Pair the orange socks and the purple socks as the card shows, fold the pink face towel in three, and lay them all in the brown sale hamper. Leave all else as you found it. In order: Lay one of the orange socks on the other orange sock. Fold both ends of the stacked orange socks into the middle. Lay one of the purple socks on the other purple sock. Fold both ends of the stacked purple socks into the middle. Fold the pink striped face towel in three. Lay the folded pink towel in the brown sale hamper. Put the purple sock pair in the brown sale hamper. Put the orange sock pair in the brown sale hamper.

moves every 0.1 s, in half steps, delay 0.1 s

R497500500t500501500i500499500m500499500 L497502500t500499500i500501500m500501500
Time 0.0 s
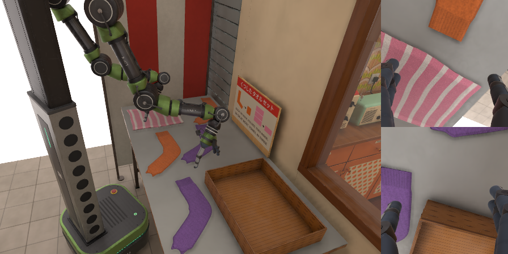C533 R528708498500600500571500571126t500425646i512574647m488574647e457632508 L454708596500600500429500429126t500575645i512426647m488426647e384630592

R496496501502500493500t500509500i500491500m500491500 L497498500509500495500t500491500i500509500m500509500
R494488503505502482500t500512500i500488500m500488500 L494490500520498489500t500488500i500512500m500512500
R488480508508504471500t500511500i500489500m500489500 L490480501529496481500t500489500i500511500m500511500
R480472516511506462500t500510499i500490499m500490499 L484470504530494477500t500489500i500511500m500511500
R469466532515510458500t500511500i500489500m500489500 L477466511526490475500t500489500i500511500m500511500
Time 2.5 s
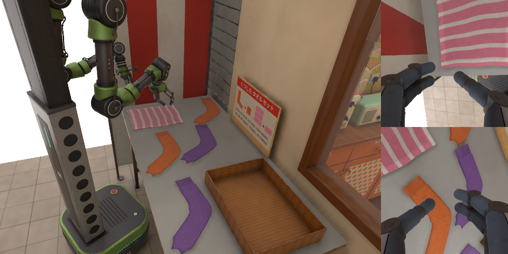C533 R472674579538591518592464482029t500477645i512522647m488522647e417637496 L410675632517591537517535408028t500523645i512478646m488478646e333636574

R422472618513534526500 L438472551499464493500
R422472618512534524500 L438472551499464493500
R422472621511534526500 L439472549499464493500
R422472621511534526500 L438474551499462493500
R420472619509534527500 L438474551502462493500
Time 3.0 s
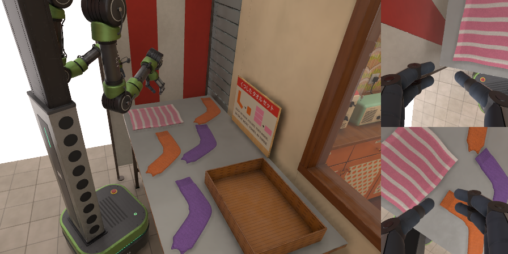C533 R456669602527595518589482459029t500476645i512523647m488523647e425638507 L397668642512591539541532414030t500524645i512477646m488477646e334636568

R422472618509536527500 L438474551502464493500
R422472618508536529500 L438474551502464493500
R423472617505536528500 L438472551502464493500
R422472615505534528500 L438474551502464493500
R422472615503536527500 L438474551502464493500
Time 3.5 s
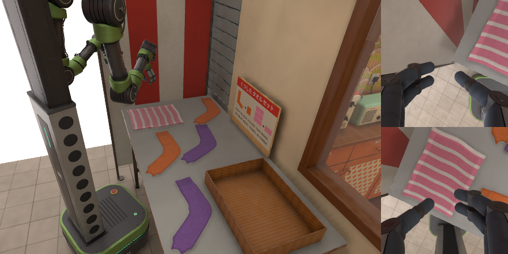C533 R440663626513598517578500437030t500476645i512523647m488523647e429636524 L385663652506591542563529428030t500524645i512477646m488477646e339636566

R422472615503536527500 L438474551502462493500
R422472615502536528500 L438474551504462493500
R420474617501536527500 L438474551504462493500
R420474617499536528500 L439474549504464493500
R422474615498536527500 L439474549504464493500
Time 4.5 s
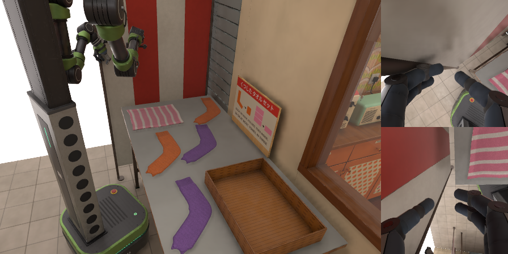C533 R408652672484598514534519408030t500476645i512523647m488523647e425620562 L361652672494589546592522469021t500524645i512494642m488477646e347637574

Li500474506
R482500519 Li500466509
Li500457510
Li500450511
L482498525499500496500i500444510
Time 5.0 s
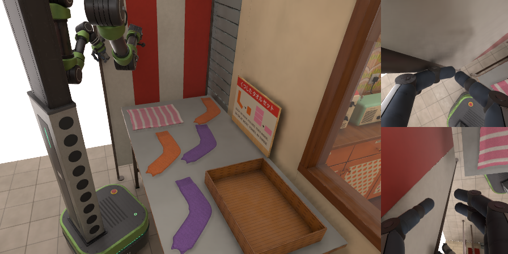C533 R404650679479597514525519405030t500476645i512523647m488523647e423614570 L359651673490587548594523477015t500524645i512506637m488477646e347637574

Li500439509
Li500434507
Li500434507
hold
Li500435505
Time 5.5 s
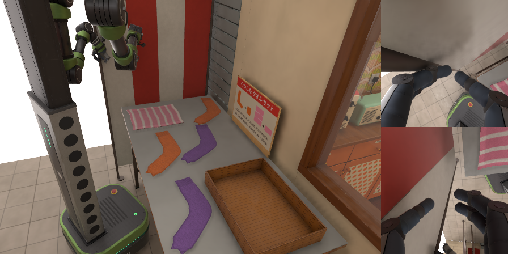C533 R405650679479597515525520405030t500476645i512523647m488523647e423614570 L359651672491587548594523477018t500524645i512500641m488477646e347637573

R488504508 Li500435505
R486506508 Li500434504
R483508511 Li500434504
R483508511
L475498529i500434503
hold
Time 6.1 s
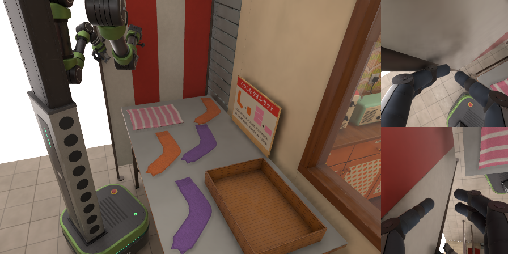C533 R404650679479597515525520405030t500476645i512523647m488523647e422613570 L359651672491587548594523477019t500524645i512499642m488477646e347637573

Li500434503
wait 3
B500501498
B501501495
B501502492
B502502490
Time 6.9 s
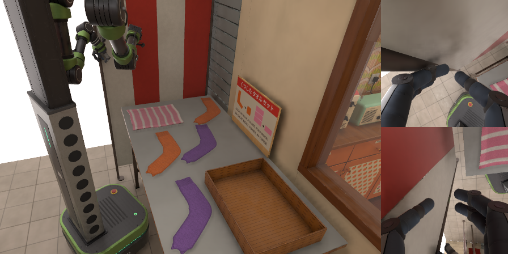C533 R404650679479597515525520405030t500476645i512523647m488523647e422613570 L360651672491587548594523476020t500524645i512497643m488477646e347637573

B502503488
B503503486
B503503484
B504503482
B504504482
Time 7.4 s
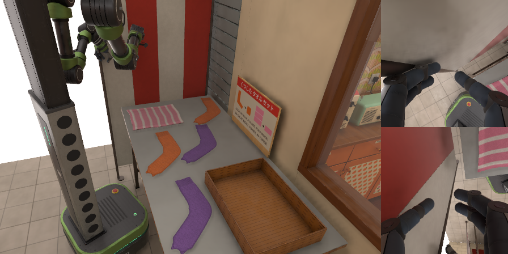C533 R410650679480597516521520404030t500476645i512523647m488523647e423613570 L364650673493587549594522475027t500524645i512483648m488477646e349637575

B503504482
L501508516500502500500i500460498 B499499505
Li500462499
Li500461499
Li500460500
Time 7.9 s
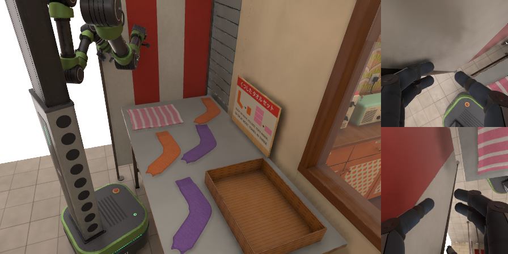C533 R412651680480597516519520404030t500476645i512523647m488523647e424613570 L367651673492587548595522477030t500524645i512475646m488477646e349637574

Li500463500
Li500464500
Li500465500
Li500466501
Li500467501
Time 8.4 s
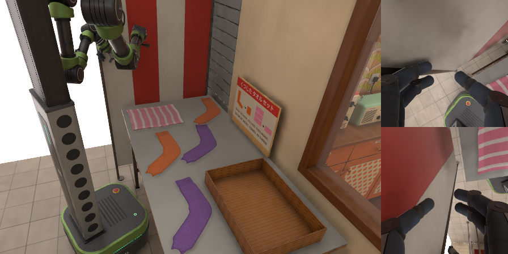C533 R412651680481597516519519404030t500476645i512523647m488523647e424613570 L367651673492587548594522475032t500524645i512473647m488477646e349637574

Li500468501
L494504503500500500500i500468501
Li500469501
Li500470501
Li500473501
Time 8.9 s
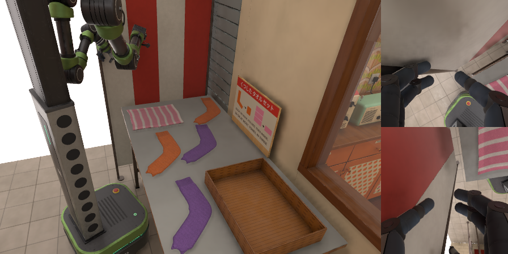C533 R412651680481597516519519404030t500476645i512523647m488523647e424613570 L367651673492587548594523475033t500524645i512471648m488477646e349637573

Li500474501
R499502499 L496504501500500503500i500475501
R500502494 L502504490502498514500i500477501
R503502492 L508504476502498523500i500479501
R506500486 L515502458498498530500i500482500
R508498482 L518500447493498531500i500491500
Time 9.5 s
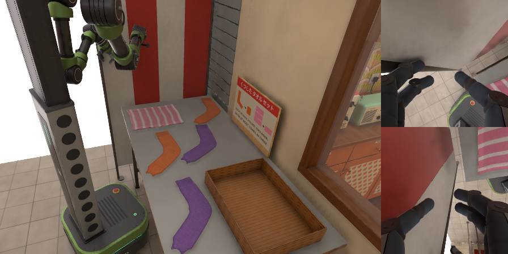C533 R412651680481597516519519404030t500476645i512523647m488523647e424613569 L367651671485586548592530476039t500524645i512459650m488477646e348636572

R509498480 L521498441489498529500i500511499
R508500482 L518498450488498522500i500522498
L512500466491500514500i500522497
hold
R500500497 Li500507499
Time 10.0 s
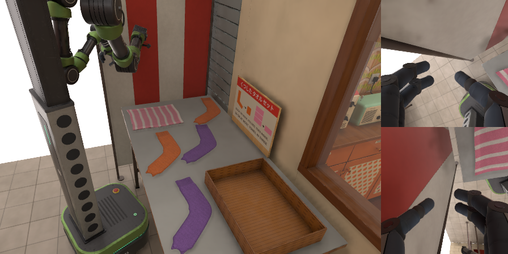C533 R414651677481597516519519404030t500476645i512523647m488523647e425616567 L371651662470585543587543475032t500524645i512472647m488477646e343636571

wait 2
L500500497
hold
R502500496
R504500493
R506498492 L500502497
R507498490
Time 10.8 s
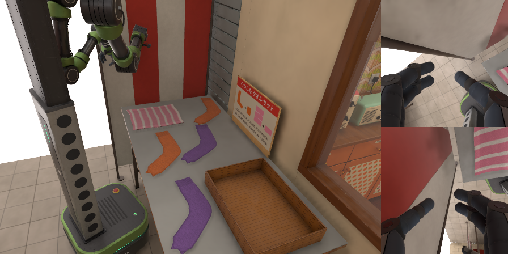C533 R414650677481597516519519404030t500476645i512523647m488523647e425616566 L371651661470586542586543474030t500524645i512477647m488477646e343636572

L500502494
hold
hold
hold
hold
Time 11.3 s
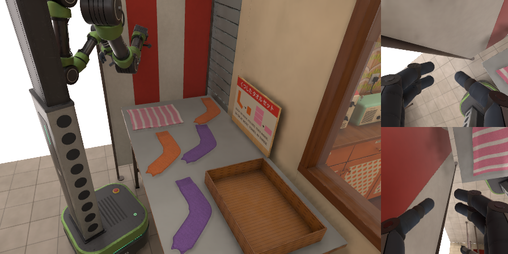C533 R415650676481597515519519404030t500476645i512523647m488523647e426616566 L371651661470586542586543474030t500524645i512477647m488477646e343636571

B501501496
B502502489
B504504478
B506507467
B508509457
B510510448
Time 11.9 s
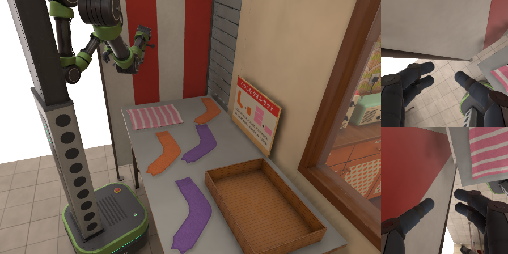C533 R421650675481597516515519403030t500476645i512523647m488523647e427616565 L376651662472586544585543470030t500524645i512477647m488477646e345636575

L500502500 B512511440
B513513433
B514514427
B515514422
B516515419
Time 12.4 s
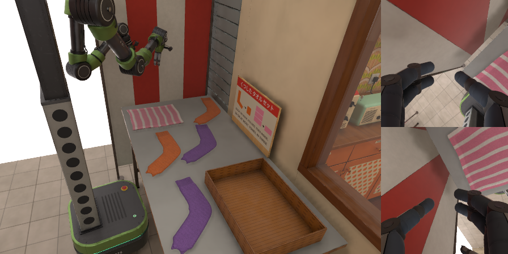C533 R455650669486597520491519402030t500476645i512523647m488523647e434616560 L408651667483586549576543451030t500524645i512477647m488477646e356636589

B516515418
B516515418
B515515419
B515515422
B514514426
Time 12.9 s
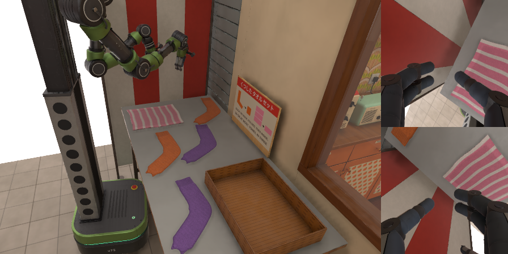C533 R493650650492597524463519409030t500476645i512523647m488523647e441616552 L448651662498586552558543431030t500524645i512477647m488477646e375636602

B513513431
B511512438
B510510446
B509508456
B507507465
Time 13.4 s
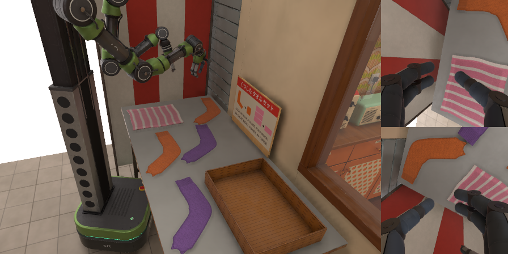C533 R518650626498597525442519421030t500476645i512523647m488523647e444616544 L477651649511586551539543419030t500524645i512477647m488477646e392636609

B504505475
B502503486
hold
hold
hold
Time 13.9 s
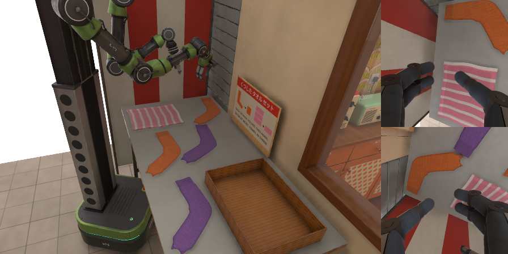C533 R525650618500597525436519426030t500476645i512523647m488523647e445616541 L486651643515586550533543416030t500524645i512477647m488477646e398636610

hold
hold
R499504499 L499504499
R497510500e500510500 L497510500e500510500
R497522500e500522500 L497522500e500522500
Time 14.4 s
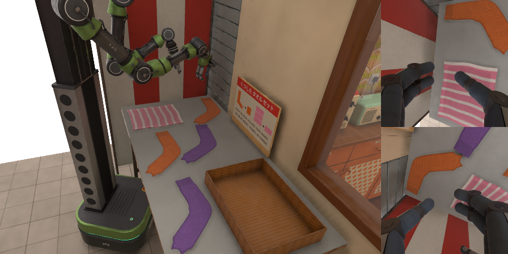C533 R525650618500597525436519426030t500476645i512523647m488523647e445616541 L486651643515586550533543416030t500524645i512477647m488477646e398636610

R497536500e500536500 L497536500e501538501
R499550499e500548500 L499550499e500548500
R499562499e499554499 L499562499e496554498
R499568499e499558499 L499568499e494554500
R499564499e499556499 L499564499e496554498
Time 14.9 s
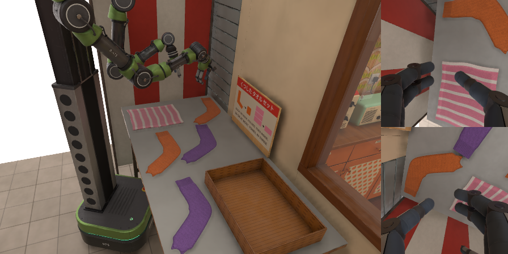C533 R525658618500597525436519426030t500476645i512523647m488523647e445623541 L486658643515586550533543416030t500524645i512477647m488477646e398643610

R499560499e500556500 L499560499e497554500
R499558499e500556500 L499558499e500554500
R497556500e500556500 L497556500e500556500
R497556500e500556500 L497556500e500556500
R497556500e500556500 L497556500e500556500
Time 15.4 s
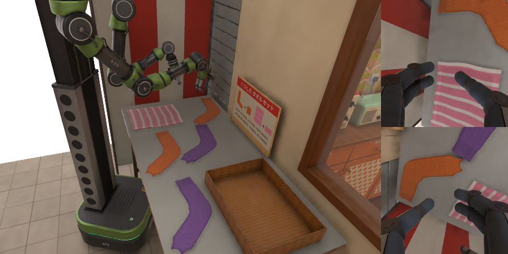C533 R525670618500597525436519426030t500476645i512523647m488523647e444635541 L486671643515586550533543416030t500524645i512477647m488477646e397654610

R499558499e500556500 L499558499e500556500
R499554499e500556500 L499554499e501556501
R499554499e500556500 L499554499e501556501
R499556499e500556500 L499556499e500556500
R499556499e500556500 L499556499e500556500
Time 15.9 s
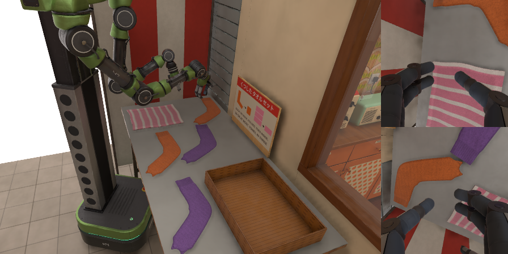C533 R525681618500597525436519426030t500476645i512523647m488523647e444646541 L486682643515586550533543416030t500524645i512477647m488477646e397665610

R497558500e500556500 L497558500e500556500
R497556500e500556500 L497556500e500556500
R497554500e500556500 L497554500e501556501
R499550499e501554501 L499550499e504556502
R499542499e501552501 L499542499e508556503
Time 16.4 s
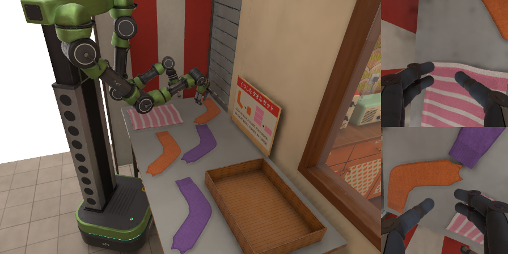C533 R525692618500597525436519426030t500476645i512523647m488523647e444657541 L486693643515586550533543416030t500524645i512477647m488477646e397676610

R499530499e501540501 L499530499e507544502
hold
hold
hold
hold
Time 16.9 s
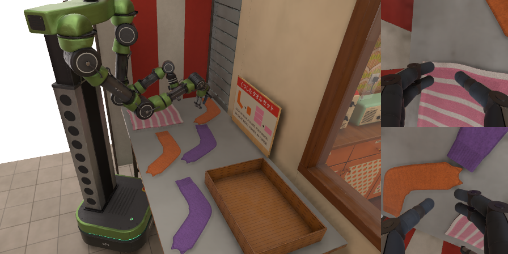C533 R525698618500597525436519426030t500476645i512523647m488523647e445665541 L486699643515586550533543416030t500524645i512477647m488477646e398684610

R499508501497500500500 L516510517499500499500
R498514504494500500500 L537516539496500496500
R498522510492498500500 L560522567492500497500
R498530513489498500500 L577528584487500498500
R498534513489498500500 L588530596483500500500
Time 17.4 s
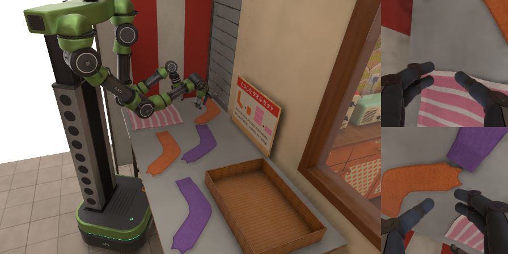C533 R525700618500598522436517425030t500476645i512523647m488523647e445664542 L492701650516587547534540415030t500524645i512477647m488477646e404685610

R498536513489500500500 L593532602479500501500
R500538514489500500500 L595534603477500502500
R500540514486500500500 L595536603476500504500
R500542514486498500500 L593538602474500505500
R498544513486498500500 L593540602473500506500
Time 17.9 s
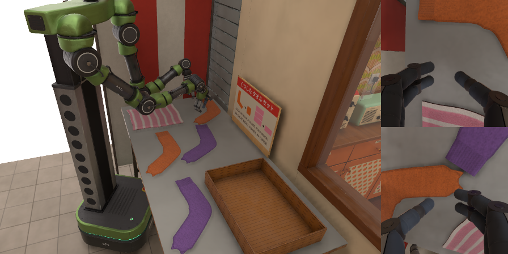C533 R525707621500599513437510423030t500476645i512523647m488523647e446661546 L511708670514593533533527410030t500524645i512477647m488477646e428685622

R498548513489498500500 L592544600473500509500
R497550511489498500500 L591548599473500509500
R497552511489498500500 L584552591473500509500
R497554508490500498500 L574552581474500511500
R498552507492500500500 L559550565479500509500
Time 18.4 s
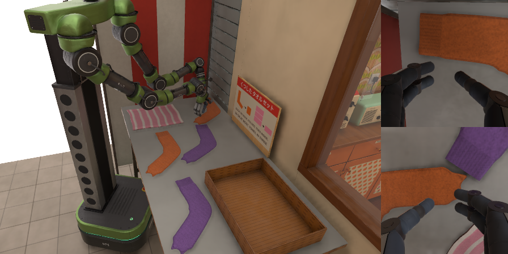C533 R525717624500600504438503422030t500476645i512523647m488523647e448656551 L530718690508599514532511406030t500524645i512477647m488477646e451675643

R497550506494500500500 L545548551481498509500
R498544504 L533544535484498507500
R497542503497500500500 L523540525489500505500
R499536501 L514536515491500505500
R497532500499500499500 L507532510
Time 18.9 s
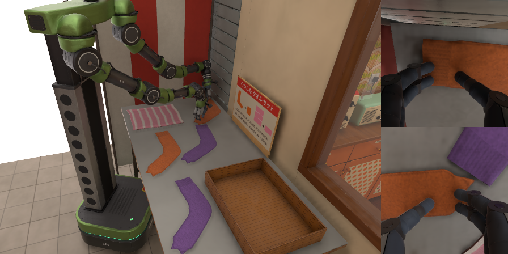C533 R525727625500600501438500422030t500476645i512523647m488523647e451651555 L538727699502600502532502405030t500524645i512477647m488477646e466659658

R497522500 L501522504497500503500
hold
hold
hold
Ri500501500
